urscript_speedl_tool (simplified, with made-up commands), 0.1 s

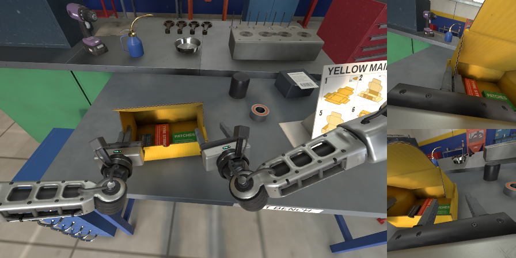R 48 380 326, -27 23 93, 96 -2 29, 64. L -199 401 344, -12 12 99, 99 1 12, 2. Base. Head 0 49. Camera 498, 0 75 66, 100 0 0

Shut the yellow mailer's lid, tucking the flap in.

right: speedl(in_tool([0.034, 0.061, -0.049, 0.58, -0.39, -0.17]), a=5)
right: rq_move(106)
left: speedl(in_tool([0.000, 0.000, 0.000, 0.00, 0.00, 0.00]), a=5)
left: rq_move(254)
set_base([0.000, 0.000, 0.00])
set_head([0.00, 0.00])
